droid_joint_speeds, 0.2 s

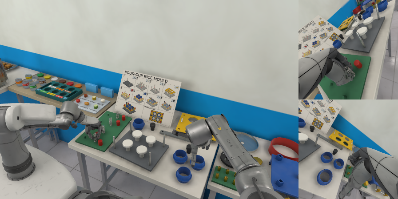R joints 78 88 -69 110 -103 62 -134, 591 -329 190, 0 0 -100, 100 0 0, 104, tips 9 -10 133, 25 112 135, 7 113 135, -11 113 131. L joints 30 66 -37 132 52 -65 32, 556 247 47, 0 0 -100, -84 55 0, 8, tips 16 -36 134, 26 -61 136, 7 -59 135, -11 -43 69. Torso joints 663. Base. Camera -129 -496 893, 74 43 -52, 51 -86 3

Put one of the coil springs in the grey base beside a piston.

[0.00, 0.00, 0.00, 0.00, 0.00, 0.00, 0.00, 0.00, 0.000, 0.000, 0.000, 0.000, 0.000, 0.000, 0.000, 0.000, 0.000, 0.000, 0.000, 0.000, 0.20, 0.07, 0.08, 0.09, 0.23, -0.17, 0.10, 1.00, -0.001, -0.007, -0.001, -0.004, 0.010, -0.003, -0.002, 0.006, -0.002, 0.000, 0.000, -0.009, 0.000, 0.000, 0.000, 0.00]
